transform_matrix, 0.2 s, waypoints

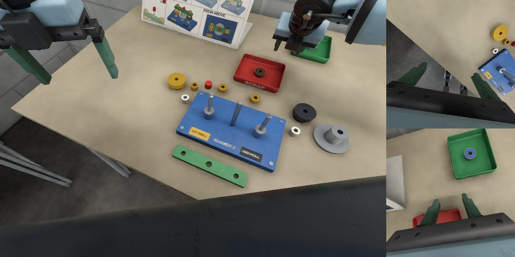R 649 -362 60, 41 -28 -87, -53 -85 2, 53. L 469 165 185, 0 0 -100, 0 -100 0, 110. Camera 202 -8 404, 50 -6 -86, -13 -99 0
right matrix: 0.739 -0.532 0.415 0.649 -0.454 -0.847 -0.277 -0.362 0.499 0.017 -0.867 0.060; gripper: 0.053
left matrix: 1.000 0.001 -0.001 0.469 0.001 -1.000 0.000 0.165 -0.001 0.000 -1.000 0.185; gripper: 0.110

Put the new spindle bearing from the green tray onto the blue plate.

right matrix: 0.737 -0.532 0.417 0.671 -0.453 -0.847 -0.279 -0.407 0.501 0.017 -0.865 0.058
left matrix: 1.000 0.000 0.000 0.469 0.000 -1.000 0.000 0.164 0.000 0.000 -1.000 0.185
